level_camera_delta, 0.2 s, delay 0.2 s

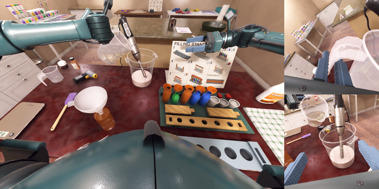R 227 195 483, -91 26 31, 32 0 95, 100. L -205 135 522, -38 22 90, 64 77 8, 12. Base. Head 5 50. Camera 516, 0 76 65, 100 0 0

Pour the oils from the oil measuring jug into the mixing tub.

R500500499 L519487501499500514488 B500500500
